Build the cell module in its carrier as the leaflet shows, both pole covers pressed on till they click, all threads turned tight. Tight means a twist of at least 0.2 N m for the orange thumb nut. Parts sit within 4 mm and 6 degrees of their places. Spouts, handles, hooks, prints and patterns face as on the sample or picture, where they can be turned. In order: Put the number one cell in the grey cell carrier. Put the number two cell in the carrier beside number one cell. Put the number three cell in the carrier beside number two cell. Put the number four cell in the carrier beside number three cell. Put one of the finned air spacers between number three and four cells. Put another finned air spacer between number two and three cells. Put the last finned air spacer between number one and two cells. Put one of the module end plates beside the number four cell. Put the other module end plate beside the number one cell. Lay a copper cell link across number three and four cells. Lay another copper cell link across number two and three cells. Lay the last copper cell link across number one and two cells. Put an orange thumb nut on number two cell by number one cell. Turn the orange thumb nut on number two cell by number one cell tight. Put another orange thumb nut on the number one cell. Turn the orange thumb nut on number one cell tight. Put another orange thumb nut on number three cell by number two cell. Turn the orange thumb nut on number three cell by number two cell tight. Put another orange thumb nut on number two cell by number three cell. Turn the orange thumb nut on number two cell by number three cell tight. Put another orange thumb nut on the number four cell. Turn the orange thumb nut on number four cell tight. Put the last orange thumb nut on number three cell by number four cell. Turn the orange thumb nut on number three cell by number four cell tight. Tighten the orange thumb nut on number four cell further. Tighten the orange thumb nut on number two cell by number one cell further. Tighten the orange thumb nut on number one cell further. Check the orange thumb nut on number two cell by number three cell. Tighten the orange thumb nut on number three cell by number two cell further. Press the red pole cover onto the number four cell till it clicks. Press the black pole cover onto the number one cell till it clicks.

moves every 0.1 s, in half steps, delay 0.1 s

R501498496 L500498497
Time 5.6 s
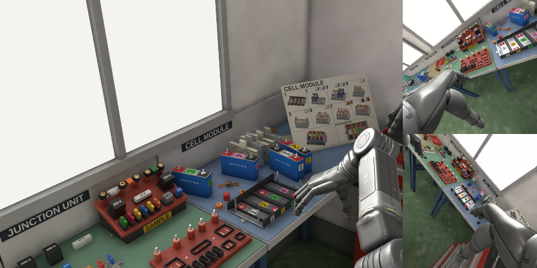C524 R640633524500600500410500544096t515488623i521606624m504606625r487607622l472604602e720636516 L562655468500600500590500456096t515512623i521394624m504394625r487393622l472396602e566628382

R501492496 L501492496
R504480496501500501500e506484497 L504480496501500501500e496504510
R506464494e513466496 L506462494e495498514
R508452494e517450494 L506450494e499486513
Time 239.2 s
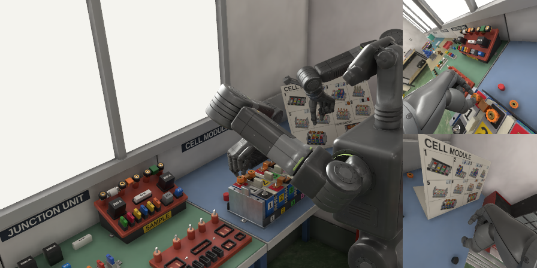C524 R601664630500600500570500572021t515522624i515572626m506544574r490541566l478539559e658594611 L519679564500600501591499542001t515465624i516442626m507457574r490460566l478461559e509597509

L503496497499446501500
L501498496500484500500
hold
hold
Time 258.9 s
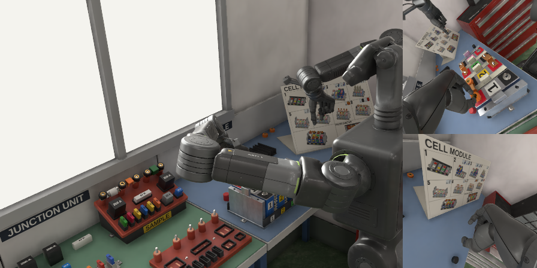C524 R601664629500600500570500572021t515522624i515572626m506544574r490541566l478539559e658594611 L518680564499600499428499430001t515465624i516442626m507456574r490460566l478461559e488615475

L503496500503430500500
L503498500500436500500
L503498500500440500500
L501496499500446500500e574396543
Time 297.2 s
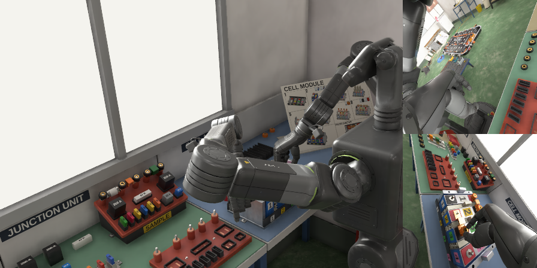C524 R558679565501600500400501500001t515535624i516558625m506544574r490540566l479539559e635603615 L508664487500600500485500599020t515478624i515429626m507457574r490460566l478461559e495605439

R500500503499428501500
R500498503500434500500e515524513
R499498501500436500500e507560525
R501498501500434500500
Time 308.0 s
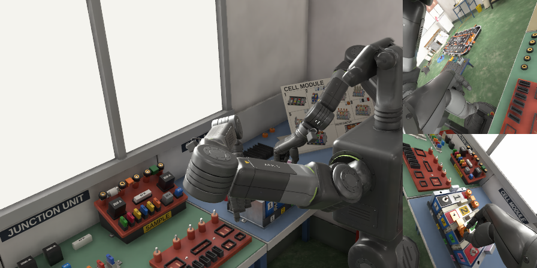C524 R557681565500600499407500536001t514535624i516558625m506544574r490540566l479539559e630606616 L508664487500600500485500599020t515478624i515429626m507457574r490460566l478461559e495605439

R504508501501620499500e375488439
R503508500501622499500t501500501i499501501e385488434
R503506500501622499500e400494434
R504506501500622497500
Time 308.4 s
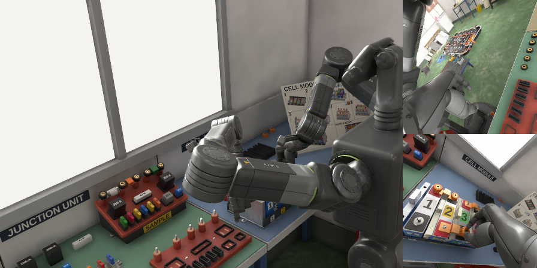C524 R557681565500600499462500593001t514535624i516558625m506544574r490540566l479539559e608604606 L508664487500600500485500599020t515478624i515429626m507457574r490460566l478461559e495605439

R503504500500604497500t502500500
R503496500499562499500
R503490500500506500500
R504492501500446500500
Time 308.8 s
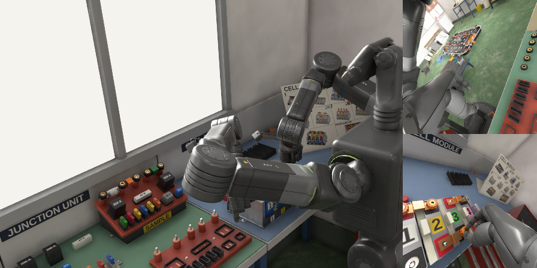C524 R557680565500600499519501598001t516535624i516559626m506544574r490540566l479539559e597605598 L508664487500600500485500599020t515478624i515429626m507457574r490460566l478461559e495605440

R504496501500402500500t499500500i500499500
R504498501499384501500
R503498500499382501500
R503498500500384500500e599510557
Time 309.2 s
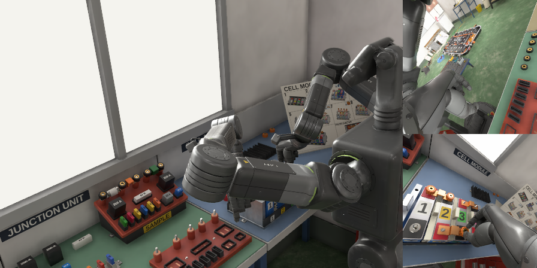C524 R558680565501600499455501589001t515535625i516559626m506544574r490540566l479539559e606604604 L508664487500600500485500599020t515478624i515429626m507457574r490460566l478461559e495605440

R503498500500384500500
R501498501499384501500e619526550
R501498501499390501500
R501498501499402501500
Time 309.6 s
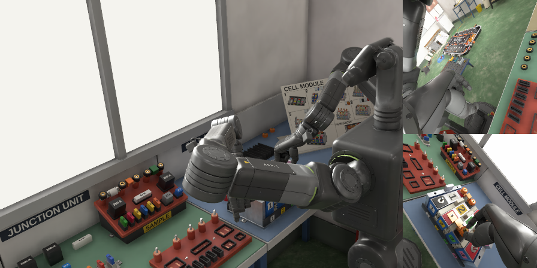C524 R558680565502600500405502530001t515535625i516558626m506544574r490540566l479539559e627608615 L508664487500600500485500599020t515478624i515429626m507457574r490460566l478461559e495605439

R501498501499412501500
R501500501497418500500e540506506
R499498501499424501500
R499498501499426501500e511536512
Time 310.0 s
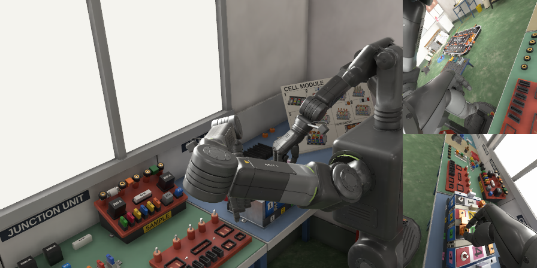C524 R558680565502600500405502470001t515535625i516558626m506544574r490540566l479539559e640611619 L508664487500600500485500599020t515478624i515429626m507457574r490460566l478461559e495605439

R500498500499424501500e497574519
R501500501500418500500
R503500503500414500500
R503500500500402500500
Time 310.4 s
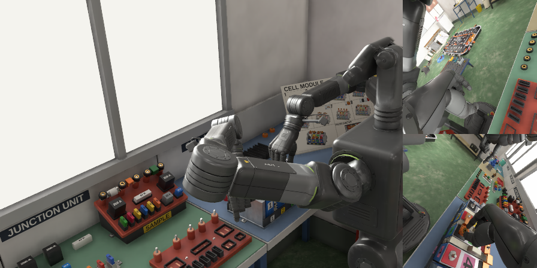C524 R558679565501600501433501426001t515535625i516558626m506544574r490540566l479539559e640621621 L508664487500600500485500599020t515478624i515429626m507457574r490460566l478461559e495605439

R501498499500392500500
R501498499499384501500e407530481
R501500499499382501500
R501500499500382500500e402508465
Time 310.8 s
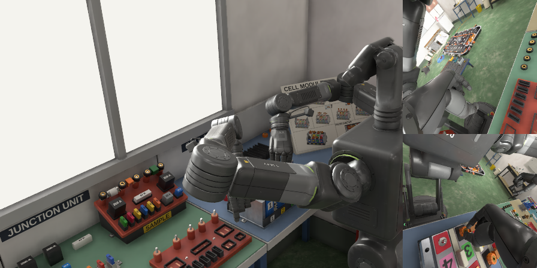C524 R558680565500600500501500400001t515535625i516558626m506544574r490540566l479539559e626630620 L508664487500600500485500599020t515478624i515429626m507457574r490460566l478461559e495605439

R503498500501382501500
R503498500501380501500e405496453
R503500500501380501500e418472450
R501498501503404500500e440452456
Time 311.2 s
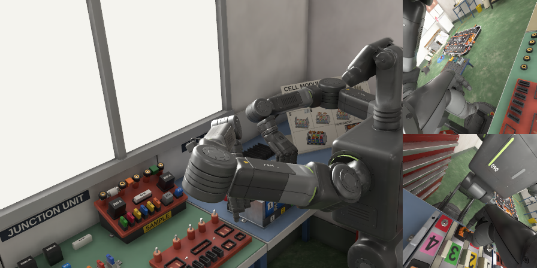C524 R557680565499600499574500432001t515535625i516558626m506544574r490540566l479539559e608632613 L508664487500600500485500599020t515478624i515429626m507457574r490460566l478461559e495605439

R503498503503448500500
hold
hold
hold
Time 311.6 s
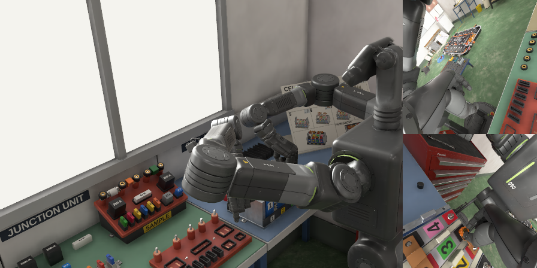C524 R558680565500600500592500460001t515535625i516558626m506544574r490540566l479539559e600626607 L508664487500600500485500599020t515478624i515429626m507457574r490460566l478461559e495605440

hold
hold
R501506499
R503514500500508500500
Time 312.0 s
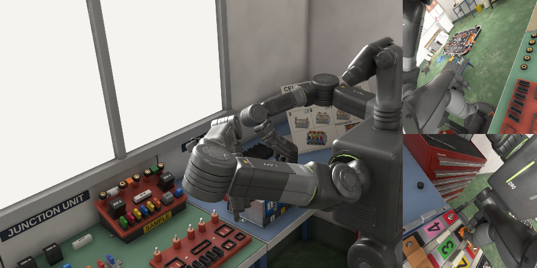C524 R557680565500600500592500460001t515535625i516558626m506544574r490540566l479539559e600626607 L508664487500600500485500599020t515478624i515429626m507457574r490460566l478461559e495605439

R503514500500546500500e521508516
R501512501500590500500e554504535
R500512503500616500500e579502547
R502512504500620500500e593504549
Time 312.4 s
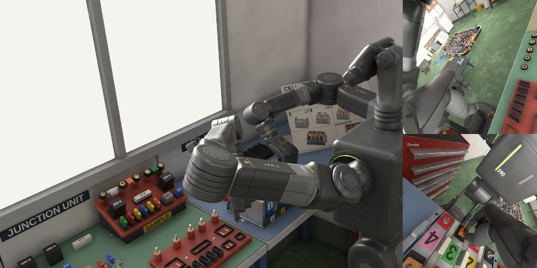C524 R558680565500600500569500428000t515535625i516557625m506544574r490540566l479539559e604627610 L508664487500600500485500599020t515478624i515429626m507457574r490460566l478461559e495605439

R500512503501622501500i500503501e600498544
R499512504501622501500e600490536
R500512506501622501500e603480529
R502512504500618500500i499504501e593464516
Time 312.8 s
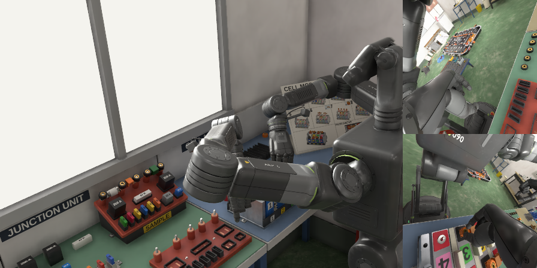C524 R557680564500600501494501400000t515535625i517557625m506544574r490540566l479539559e623625618 L508664487500600500485500599020t515478624i515429626m507457574r490460566l478461559e495605439

R502512504499606501500e574450505
R502512504500592500500e546430491
R503512506500580500500i498505501e529418480
R503510506501572499500e511414473
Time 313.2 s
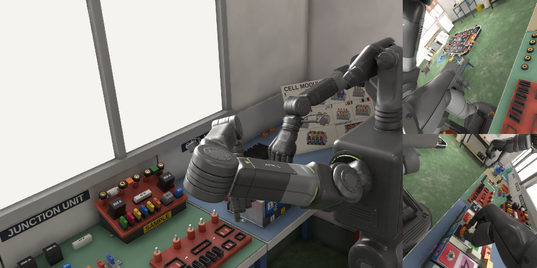C524 R557680565500600500431500428000t515535625i516557625m506544574r490540566l479539559e637615620 L508664487500600500485500599020t515478624i515429626m507457574r490460566l478461559e495605439

R502510504500562500500i499505501e497422468
R504510504501558499500e492448476
R504510504500556497500e491480489
R504510504500562497500i498506501e487502499
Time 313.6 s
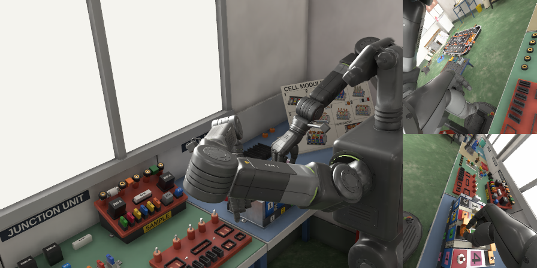C524 R558681564500600500407500463001t515535625i516558625m506544574r490540566l479539559e639600614 L508664486500600500485500599020t515478624i515429626m507457574r490460566l478461559e495605439

R503510506501570499500
R502510507501578499500
R502510507500590500500
R500508506500606500500e406492472
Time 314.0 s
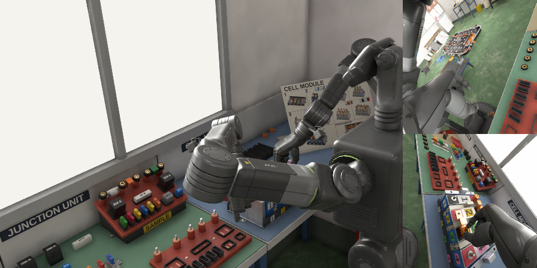C524 R558681565500600500401500510002t514535625i516560625m506544574r490540566l479539559e635601614 L508664486500600500485500599020t515478624i515429626m507457574r490460566l478461559e495605439

R502508504501618499500i499502502e381482452
R500508503501620499500t502500500e375482439
R503508503501622499500i499503501e383492435
R506508503500622497500t502500500e398502437
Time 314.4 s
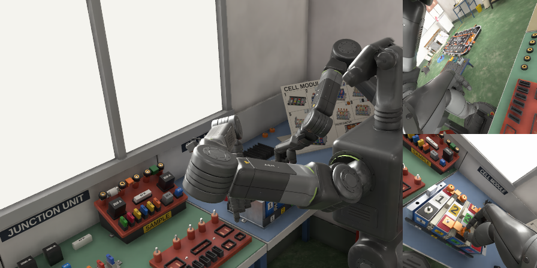C524 R557681565499600499437500578001t514535624i516558626m506544574r490540566l479539559e615598606 L508664486500600500485500599020t515478624i515429626m507457574r490460566l478461559e495605439

R507508504500622497500e413512444
R509508502500620497500e428520454
R508508500500592497500e452520470
R508508500500548497500i499503501
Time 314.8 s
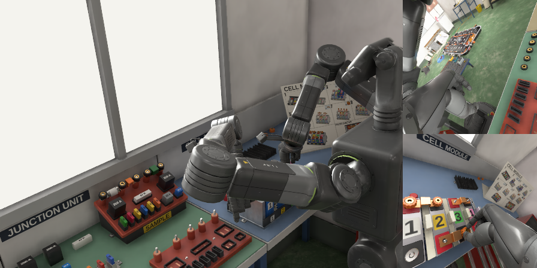C524 R557681565499600500513500599001t516535624i516559626m506544574r490540566l479539559e599599596 L508664487500600500485500599020t515478624i515429626m507457574r490460566l478461559e495605440

hold
R507508498499504499500
hold
Ri499502500
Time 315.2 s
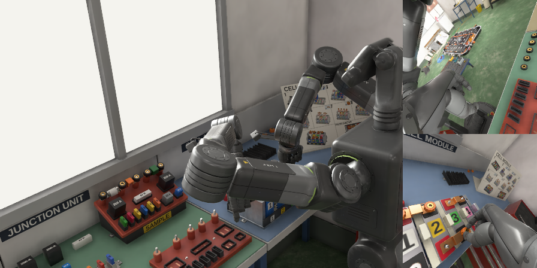C524 R557681565499600501525500597001t516535624i516559626m506544574r490540566l479539559e596600594 L508664487500600500485500599020t515478624i515429626m507457574r490460566l478461559e495605440

R507502498499498499500t500497500i499505500 L501494501
R506482500499496499500t500490500i498512500 L501478501e511478497
R501460501499490501500t499483499i498519499 L496464507e517462502
R493450507500480503500t499487499i499513499 L477466528e510462522
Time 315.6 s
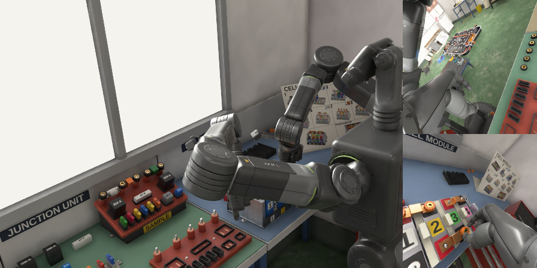C524 R557679565500600500524500597011t516529624i515567626m507544574r490540566l479539559e597600594 L508662487500600500484500599020t515478624i515429626m507457574r490460566l478461559e495604439

R488458511500468503500t500494500i501504500 L457482550e498474544
R484472512500464503500i501498501 L445504561e490486559
R481480512499462504500 L446518559e489496557
R481484512500462506500i500498500 L460526545e490504544
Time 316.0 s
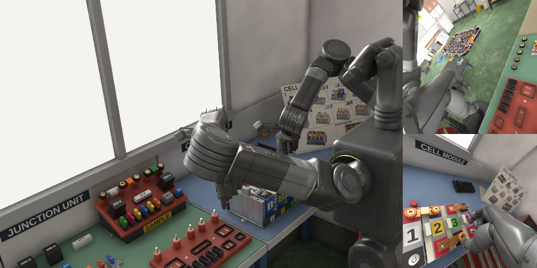C524 R554671567498600500502500600024t515520624i515575626m507544574r490540566l479539559e602595596 L499659496500600500484500599020t515478624i515429626m507457574r490460566l478461559e496598447

R484486512500462506500 L477526528e492508530
R485486511499462504500 L492516512
R485488511499464504500
R485492511499464504500
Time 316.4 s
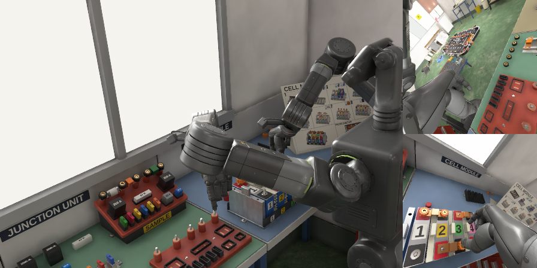C524 R550669569495600498476500597023t515520624i515573626m507544574r490540566l479539559e608595600 L494664502500600500485500599020t515478624i515429626m507457574r490460566l478461559e494599454

R485494511499464504500
R484494512497462506500
R484494512497462506500
R485496514499462504500e535510524
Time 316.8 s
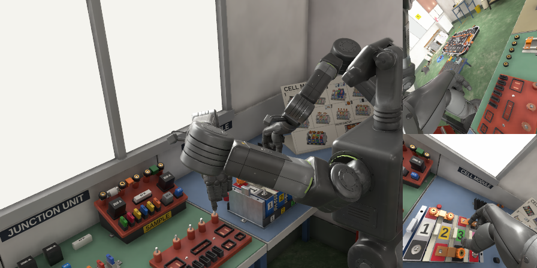C524 R546668571493600496452500588023t515520624i515573626m507544574r490540566l479539559e614597605 L494664501500600500485500599020t515478624i515429626m507457574r490460566l478461559e494599454

R484498512497464503500
R484498512497464503500
R484500512496462504500 L503500500
R484500512496462504500
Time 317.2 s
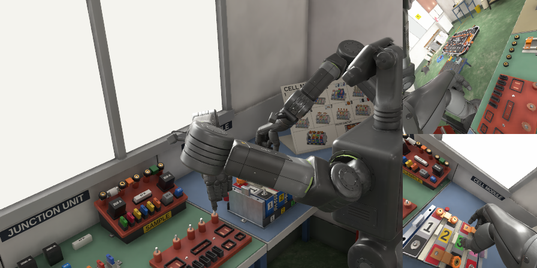C524 R542668574493599492431501572023t515520624i515573626m507544574r490540566l479539559e621600610 L494664501500600500485500599020t515478624i515429626m507457574r490460566l478461559e494599454

R484502512496464504500
R484502512497464503500
R484504512497462503500
R484504512496462502500e519524515
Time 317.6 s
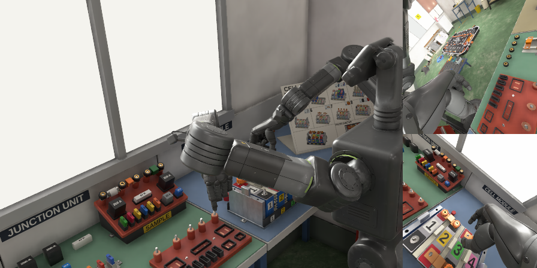C524 R538668576493599488415501552023t515520624i515573626m507544574r490540566l479539559e626605614 L494664502500600500485500599020t515478624i515429626m507457574r490460566l478461559e494599454

R484506512496462502500e516520512
R484508512496462502500e510520509
R482510511496462502500
R482510511496464502500
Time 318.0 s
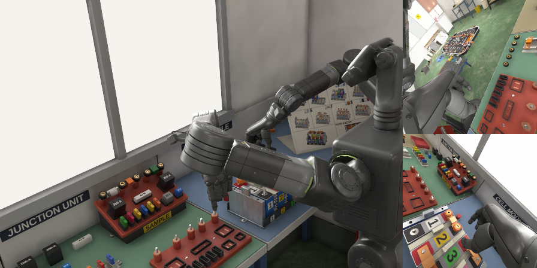C524 R535670578497599484404501528023t515520624i515573626m507544574r490540566l479539559e629610617 L494664502500600500485500599020t515478624i515429626m507457574r490460566l478461559e494599454

R484512512496464502500
R484514512496462502500
R482516511496462502500
R482520511496462502500
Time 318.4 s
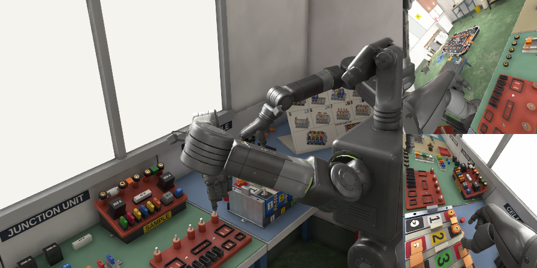C524 R531673581501598480400501502023t515520624i515573626m507544574r490540566l479539559e628617618 L494664502500600500485500599020t515478624i515429626m507457574r490460566l478461559e494599454

R482522511497462500500
R482526511497462500500
R482530511497462500500
R482538511496462499500e463548491
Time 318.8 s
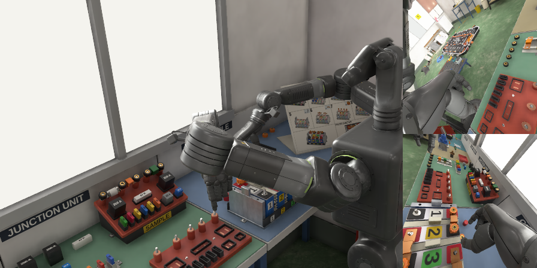C524 R527678583506597478403501476023t515520624i515573626m507544574r490540566l479539559e623626619 L494664502500600500485500599020t515478624i515429626m507457574r490460566l478461559e494599454

R482546511496462499500e454548485
R482562511497462500500e452556481
R483578509497466500500e455564478
R489584506497474500500e463558478
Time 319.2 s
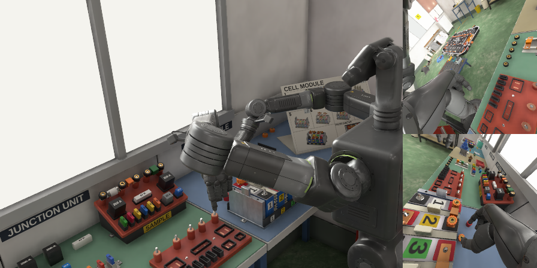C524 R523689585513597478412501452023t515520624i515573626m507544574r490540566l479539559e615637616 L494664502500600500485500599020t515478624i515429626m507457574r490460566l478461559e494599454

R496578504500484500500
R501546501
R503516500
hold
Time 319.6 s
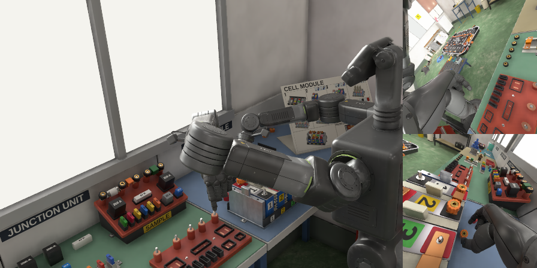C524 R521702586515597479417501444023t515520624i515573626m507544574r490540566l479539559e609646613 L494664502500600500485500599020t515478624i515429626m507457574r490460566l478461559e494598454

hold
hold
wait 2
R504496501 L506496500
hold
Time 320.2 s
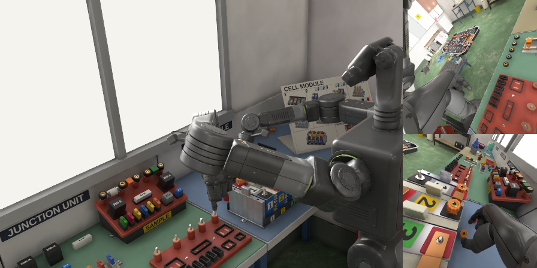C524 R521702586515597479417501444023t515520624i515573626m507544574r490540566l479539559e609646613 L494664502500600500485500599020t515478624i515429626m507457574r490460566l478461559e494598454

R503496500
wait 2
R501500501
R501516501
R501534501
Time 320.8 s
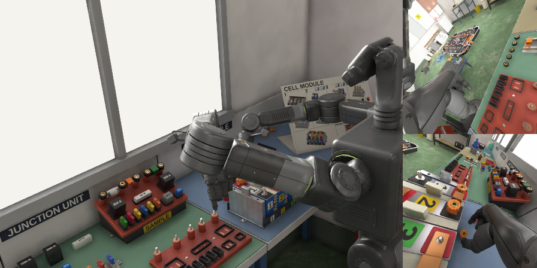C524 R521702586515597479417501444023t515520624i515573626m507544574r490540566l479539559e609646613 L495664501500600500485500599020t515478624i515429626m507457574r490460566l478461559e494598454

R501542501
R501536501499500501500
R503522500
L503498500
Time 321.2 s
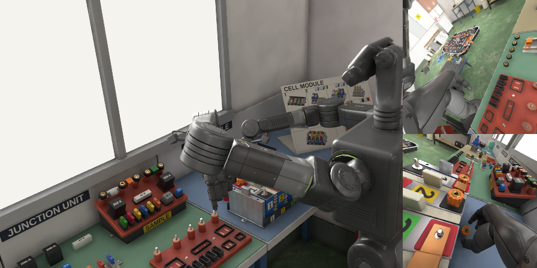C524 R521709586515597479417501444023t515520624i515573626m507544574r490540566l479539559e609651612 L495664502500600500485500599020t515478624i515429626m507457574r490460566l478461559e494598454

hold
hold
Rt500505500i500494500
Rt499511500i500488500
Rt500511500i501488500
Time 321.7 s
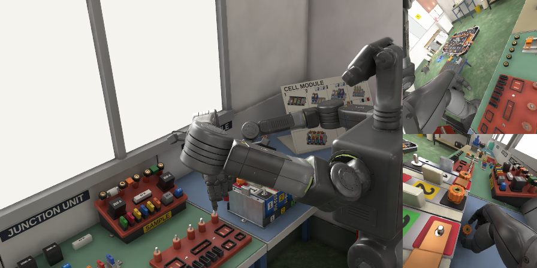C524 R521710586515597478417500444022t515521624i515572626m507544574r490540566l479539559e609652612 L494664502500600500485500599020t515478624i515429626m507457574r490460566l478461559e494598454

Rt500504500i500493500
Ri500496498
Rt501507498i501491497m500500498r500500499l500500499
Rt501513496i502488496m500500497r500500497l501500497
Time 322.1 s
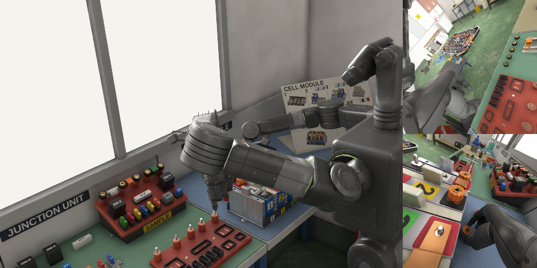C524 R521710586515597478417500444012t515527625i515564626m507544574r490540566l479539559e609652612 L494664502500600500485500599020t515478624i515429626m507457574r490460566l478461559e494598454

Rt501514496m500500497
Rt501514496i502487496m500500497r500500497l501501497
Rm500500497r500500497
Rm500500497l500500498
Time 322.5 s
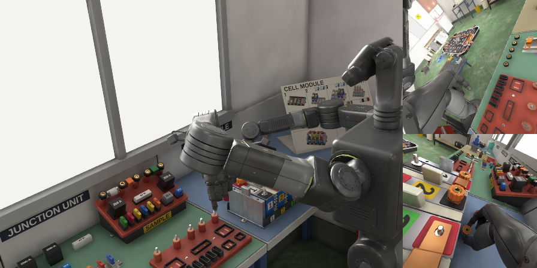C524 R521710586515597478417500444010t515528624i515563625m507544571r490540563l479539556e609652612 L494664502500600500485500599020t515478624i515429626m507457574r490460566l478461559e494598454

Rt501513497m500500497r500500497l500500498
hold
R503494500m500500497r500501497l500501498
R503478500
R503454500m500500497l500501498
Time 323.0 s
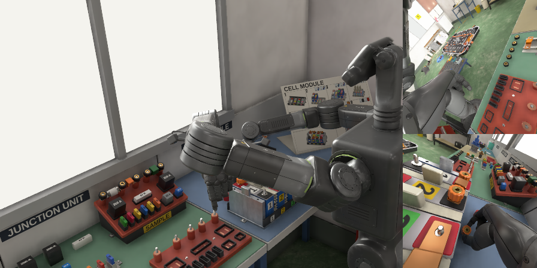C524 R521710586515597478417500444011t515528624i515563625m507544567r490540559l479540553e609652612 L494664502500600500485500599020t515478624i515429626m507457574r490460566l478461559e494598454

R503430500r499501499e502456510
R503414500
R503406500m500501499r499501499l500501499
R503404500
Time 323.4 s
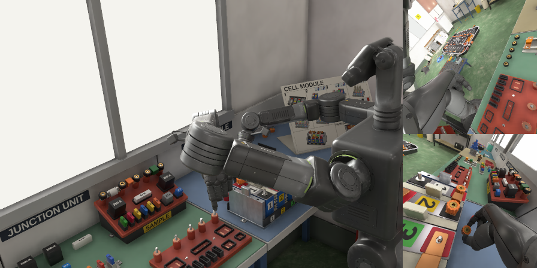C524 R521698586515597479417500444011t515528624i515563625m507544564r490542557l478541551e610645613 L494664502500600500485500599020t515478624i515429626m507457574r490460566l478461559e494599454

R508400494500504500500
R516402485500512500500e522442512
R530416470500522500500
R542438460500532500500
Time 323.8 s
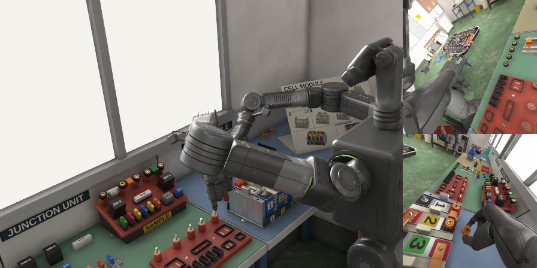C524 R522679585514597478415500447011t515528624i515563625m507545563r490542556l478542551e612635615 L494664502500600500485500599020t515478624i515429626m507457574r490460566l478461559e494599454

R548460449500538500500
R550474448499540499500
R550488448499540499500e551450509
R548494449497538500500e543444501
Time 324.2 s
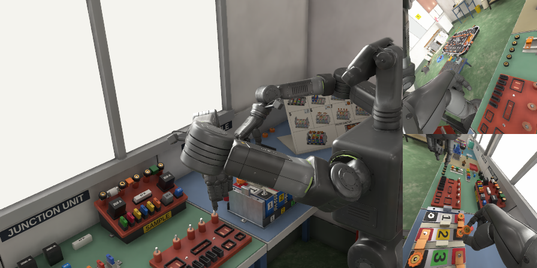C524 R531670575508597476405500469011t515528624i515563625m507545563r490542556l478542551e624624619 L495664502500600500485500599020t515478624i515429626m507457574r490460566l478461559e494599454

R547502448499538501500e534444495
R547510448500540500500e525448493
R548518446500540497500e512460492
R547524451499538499500
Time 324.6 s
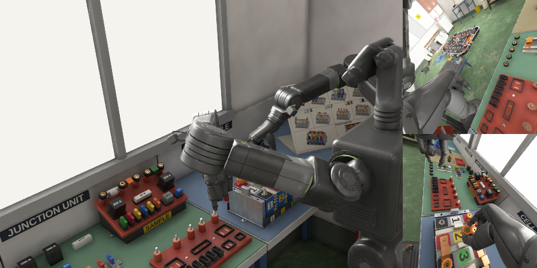C524 R540671565501597474400500495011t515528624i515563625m507545563r490542556l478542551e631614618 L495664502500600500485500599020t515478624i515429626m507457574r490460566l478461559e494599454

R540538458499532499500
R527542470500524500500
R515530484500514500500
hold
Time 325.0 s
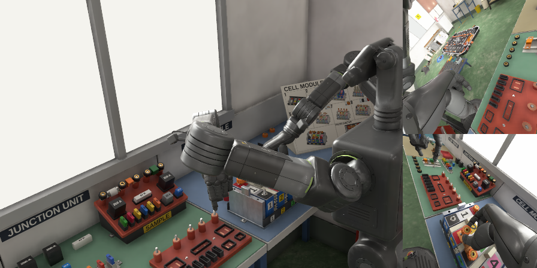C524 R547678557496597474401500517011t515528624i515563625m507545563r490542556l478542551e630612618 L495664501500600500485500599020t515478624i515429626m507457574r490460566l478461559e494599454

hold
hold
R500504500
R500512500
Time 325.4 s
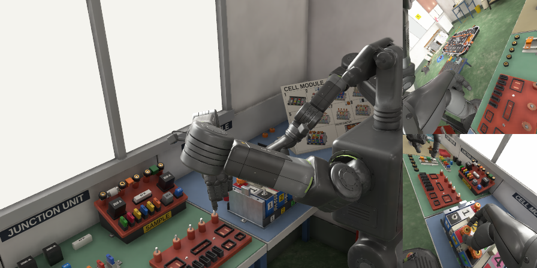C524 R547679556495597475402500520011t515528624i515563625m507545563r490542556l478542551e629613618 L495664502500600500485500599020t515478624i515429626m507457574r490460566l478461559e494599454

R500516500
R501514501
hold
hold
